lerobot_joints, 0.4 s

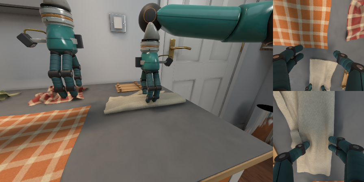R joints 89 51 -57 100 79 -97 -118, 509 -130 214, 0 0 -100, -100 -5 0, 46, tips 0 -31 145, 12 32 146, -12 32 146. L joints 107 55 -73 103 -87 89 75, 492 101 268, 1 0 -100, 100 6 1, 75, tips 0 46 146, 12 -46 146, -12 -46 147. Torso joints 405. Base. Head -12 20. Camera 190 -19 352, 92 -20 -34, -21 -98 0
{"right_j1.pos": 88.5, "right_j2.pos": 51.2, "right_j3.pos": -56.7, "right_j4.pos": 100.0, "right_j5.pos": 79.2, "right_j6.pos": -96.8, "right_j7.pos": -117.7, "right_grip.pos": 36, "right_thumb_x.pos": 0.0, "right_thumb_y.pos": -30.5, "right_thumb_z.pos": 145.4, "right_index_x.pos": 11.5, "right_index_y.pos": 32.3, "right_index_z.pos": 146.1, "right_middle_x.pos": -11.5, "right_middle_y.pos": 32.3, "right_middle_z.pos": 146.2, "left_j1.pos": 106.9, "left_j2.pos": 54.8, "left_j3.pos": -73.1, "left_j4.pos": 103.3, "left_j5.pos": -87.2, "left_j6.pos": 88.7, "left_j7.pos": 75.5, "left_grip.pos": 60, "left_thumb_x.pos": 0.0, "left_thumb_y.pos": 46.5, "left_thumb_z.pos": 145.8, "left_index_x.pos": 11.5, "left_index_y.pos": -46.0, "left_index_z.pos": 146.5, "left_middle_x.pos": -11.5, "left_middle_y.pos": -45.7, "left_middle_z.pos": 146.6, "t1.pos": 405.2, "forward.pos": 0.0, "left.pos": 0.0, "turn_left.pos": 0.0, "pan.pos": -12.1, "tilt.pos": 20.1}

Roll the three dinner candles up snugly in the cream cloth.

{"right_j1.pos": 87.9, "right_j2.pos": 51.0, "right_j3.pos": -57.1, "right_j4.pos": 99.7, "right_j5.pos": 78.4, "right_j6.pos": -96.1, "right_j7.pos": -117.9, "right_grip.pos": 49, "right_thumb_x.pos": 0.0, "right_thumb_y.pos": -41.3, "right_thumb_z.pos": 145.4, "right_index_x.pos": 11.5, "right_index_y.pos": 40.0, "right_index_z.pos": 146.2, "right_middle_x.pos": -11.5, "right_middle_y.pos": 40.0, "right_middle_z.pos": 146.3, "left_j1.pos": 106.9, "left_j2.pos": 54.8, "left_j3.pos": -73.1, "left_j4.pos": 103.3, "left_j5.pos": -87.2, "left_j6.pos": 88.7, "left_j7.pos": 75.5, "left_grip.pos": 60, "left_thumb_x.pos": 0.0, "left_thumb_y.pos": 46.8, "left_thumb_z.pos": 145.8, "left_index_x.pos": 11.5, "left_index_y.pos": -46.4, "left_index_z.pos": 146.4, "left_middle_x.pos": -11.5, "left_middle_y.pos": -45.6, "left_middle_z.pos": 146.5, "t1.pos": 405.1, "forward.pos": 0.0, "left.pos": 0.0, "turn_left.pos": 0.0, "pan.pos": -12.0, "tilt.pos": 20.1}
